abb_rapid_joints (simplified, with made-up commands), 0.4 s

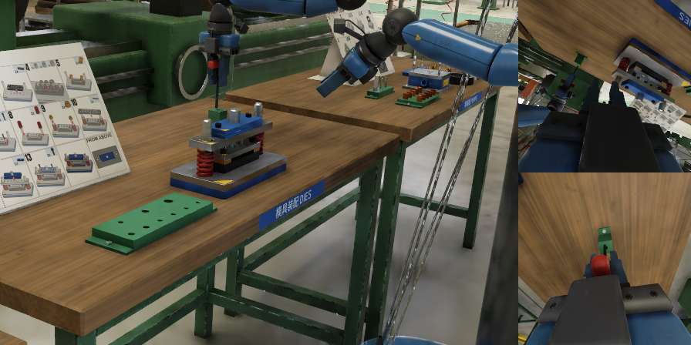R joints 10 35 56 0 -91 -70, 626 -310 141, -1 1 -100, 86 -50 -1, 22. L joints -38 -23 125 0 -55 -157, 377 -14 201, 58 -44 -69, 36 89 -27, 22. Torso joints 830. Base. Camera 573 1669 529, -3 -95 -30, -100 1 7
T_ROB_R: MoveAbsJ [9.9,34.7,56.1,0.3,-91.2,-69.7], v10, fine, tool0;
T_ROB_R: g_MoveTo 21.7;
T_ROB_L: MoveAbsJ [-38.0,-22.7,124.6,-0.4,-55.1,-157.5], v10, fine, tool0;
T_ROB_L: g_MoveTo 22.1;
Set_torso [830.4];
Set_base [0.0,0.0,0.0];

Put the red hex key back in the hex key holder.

T_ROB_R: MoveAbsJ [10.7,34.2,56.1,0.0,-90.4,-70.5], v10, fine, tool0;
T_ROB_R: g_MoveTo 0.0;
T_ROB_L: MoveAbsJ [-38.0,-22.7,124.6,-0.5,-55.1,-157.4], v10, fine, tool0;
Set_base [0.0,-0.1,0.0];
